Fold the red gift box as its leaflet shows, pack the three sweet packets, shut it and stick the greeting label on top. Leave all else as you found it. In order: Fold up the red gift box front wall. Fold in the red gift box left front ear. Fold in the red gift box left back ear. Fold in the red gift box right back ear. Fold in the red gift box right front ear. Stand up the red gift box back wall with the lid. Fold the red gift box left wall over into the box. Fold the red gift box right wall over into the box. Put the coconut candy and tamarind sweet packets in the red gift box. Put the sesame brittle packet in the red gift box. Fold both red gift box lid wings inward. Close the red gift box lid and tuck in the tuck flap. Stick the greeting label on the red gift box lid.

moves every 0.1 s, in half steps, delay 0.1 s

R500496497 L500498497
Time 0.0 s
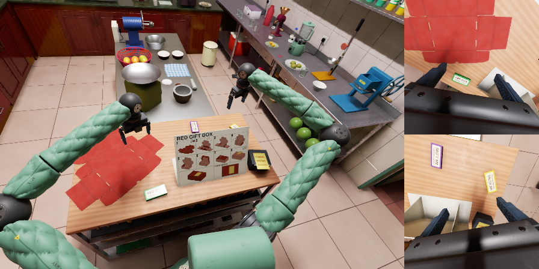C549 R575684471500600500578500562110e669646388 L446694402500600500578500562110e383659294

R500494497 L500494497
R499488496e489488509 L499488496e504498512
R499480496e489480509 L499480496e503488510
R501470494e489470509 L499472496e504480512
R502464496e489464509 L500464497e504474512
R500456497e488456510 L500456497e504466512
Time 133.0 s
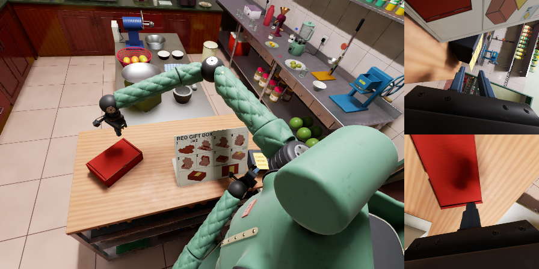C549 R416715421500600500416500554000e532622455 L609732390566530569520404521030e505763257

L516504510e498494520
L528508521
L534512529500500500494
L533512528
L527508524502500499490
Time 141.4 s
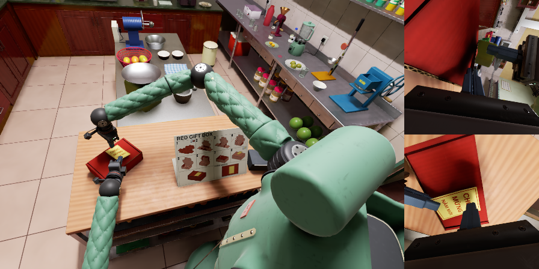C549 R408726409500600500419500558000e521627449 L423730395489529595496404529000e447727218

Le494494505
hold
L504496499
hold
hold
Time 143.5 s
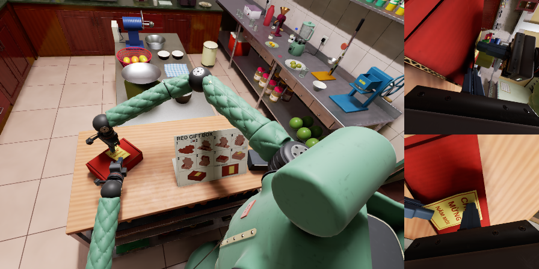C549 R408735408499600500419499558000e519632448 L423731394487529595496404529000e449730218

hold
hold
L502496490500502500500
L504494479
L504490463500504500500
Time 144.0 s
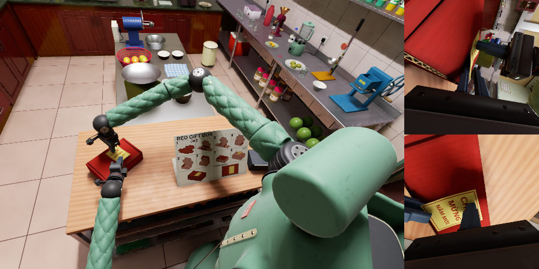C549 R408735408499600500419499558000e519632448 L423731393487529595496404529013e449730217

L504488451500504500493
L496490447
L488498450500502500487
L488508466
L490516482
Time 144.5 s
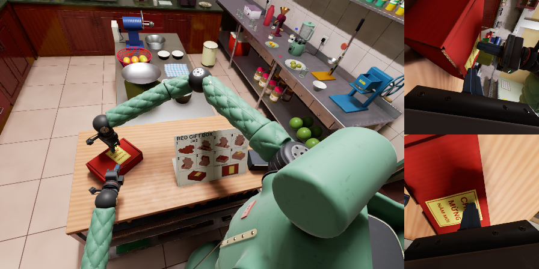C549 R408735408499600500419499558000e519632448 L422730382490529595497404529000e447725205

L497518493
R504508499500502500523 L500516497
R509508495 L503508500
R515508490500500500540
R520508486501500502538 L503502500500500500500
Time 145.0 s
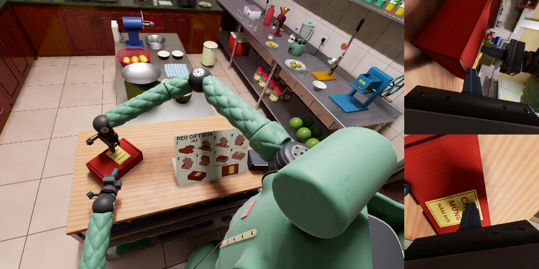C549 R408735408499600501419499559010e519632448 L420733379490529595497404529000e447724202

R526510481501500502540 L503504500
R528510480501500502525e500504500
R529510479500500503515
R525510480
R523510484501500502500
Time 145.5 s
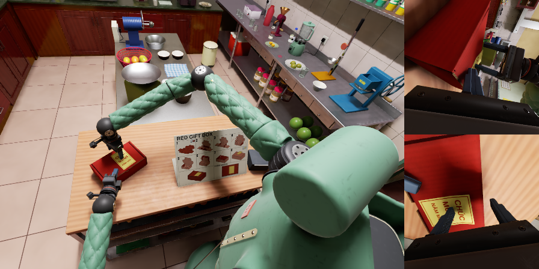C549 R413735404498600501419498559083e522630450 L421734379490528595497404528000e447723202

R514510489
hold
R505500496
R506488498 L501498502
R507462502497500500500 L502488496
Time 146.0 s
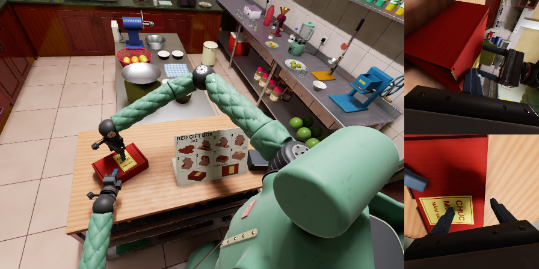C549 R416735402498600501419498558083e523630451 L421734379490528595497404528000e447723202

R510438510497500497500e508480504 L504474486500500500510
R525430524e522468511 L508454468
R540432537e536470519 L512442451500500500533
R549432551 L515434433
R553436555 L515434421500500500532e487452430
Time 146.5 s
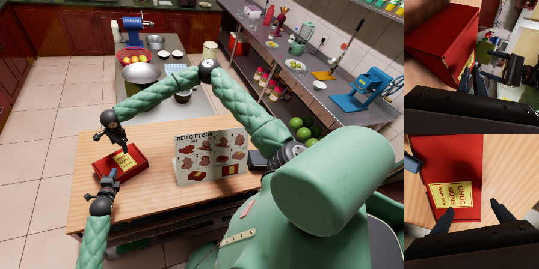C549 R420722408499600500419499558084e531622455 L421726373490529595497404528021e447721196

R549446551 L515438421
R540452542 L513442427500500500507
R530466530 L510458446
R518478516e507494502 L508474468
R509490508 L504488486
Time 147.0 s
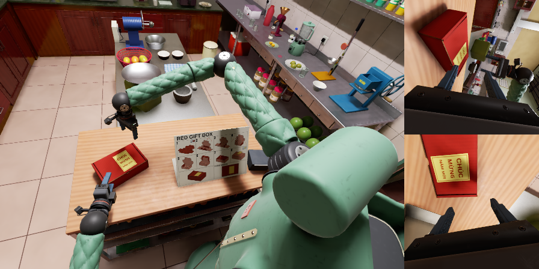C549 R432708420499600500419499558084e546617462 L425711354489529595497404529060e447711177

hold
R502498499 L502498499
hold
R503498497
R502504490500502500500
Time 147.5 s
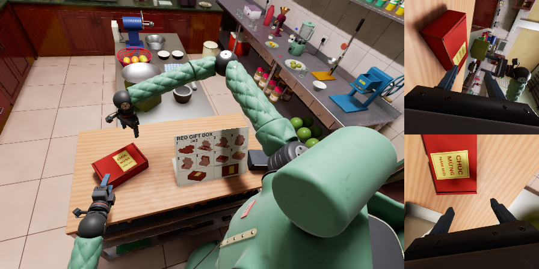C549 R432707421500600500419500558084e547616463 L425710352490529595497404529060e447709175

R502512477500506500497
R503528459501510502500
R503542443501512502500
R500552430501514502500e451522481
R499556426503516503500e445522477
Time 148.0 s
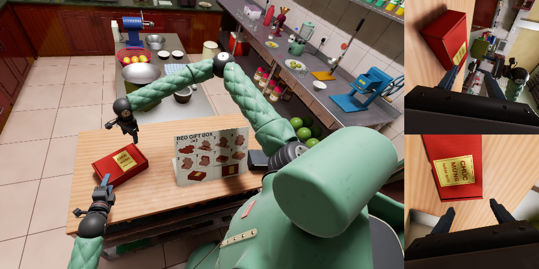C549 R433714413499600501423499564081e544619461 L426710352490529595497404529060e447709175

R498558437503514503500e450530479
R495556455500508503497e452536479
R492552471498504501500
R492548484
R494540492
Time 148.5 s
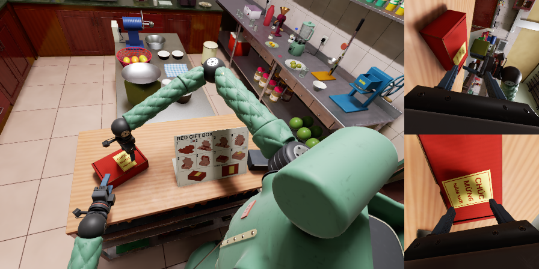C549 R431729399498600502430497571078e534624457 L426710352490529595497404529060e447709175

R500530497
R503522500
R503520500
hold
R503522500
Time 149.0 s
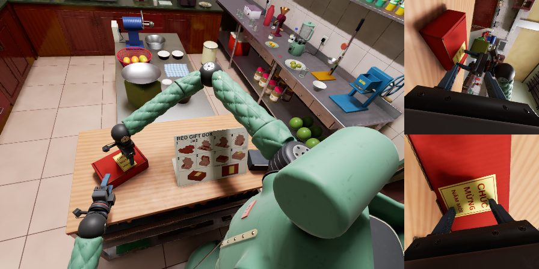C549 R430736398497600502430497571077e531628456 L426709351490529595497404528060e447709175

hold
R503520500
R503510500
R502500499e491504495
R491490489e480496488
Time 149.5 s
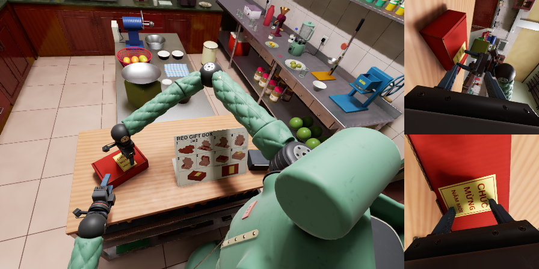C549 R430736398498600502430497571077e531629456 L426710352490529595497404529060e447709175

R478480476
R472480469
R471490467
R482508481
R494520492
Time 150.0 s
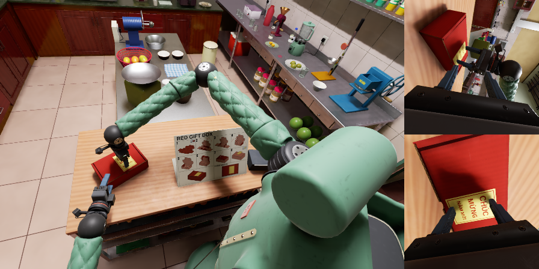C549 R424734392498600502430497571078e525627452 L425710352490529595497404528060e447709175

R503522500
R504520502
hold
R504522502
hold
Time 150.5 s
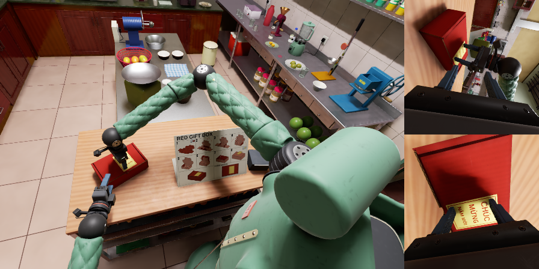C549 R423736391498600502430497571078e523630450 L426710351490529595497404528060e447709175

hold
hold
R504510502e489508493
R504500502500500500497
R505488503
R508478504498500501475
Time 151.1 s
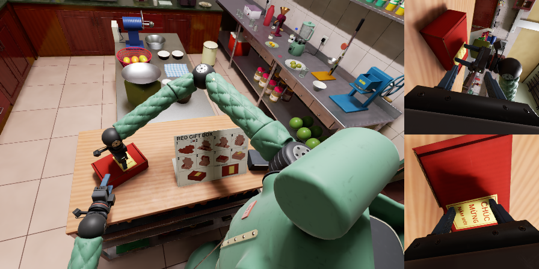C549 R423736391498600502430497571075e522629450 L425710352490529595497404529060e447710175

R509476505
R512484506500500500472
R512490506
R512494508500500500488
R512500511
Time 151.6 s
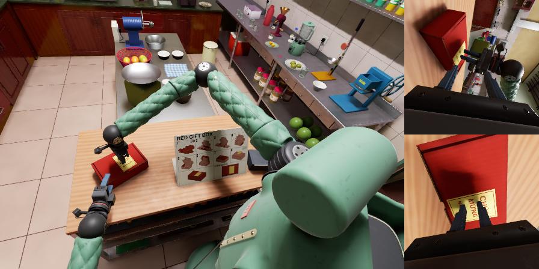C549 R425732392498600502430497571025e525627452 L426710352490529595497404528060e447709175

R512506511
R511516507
R508522504
R504522502e487518493
R503518500e485512491
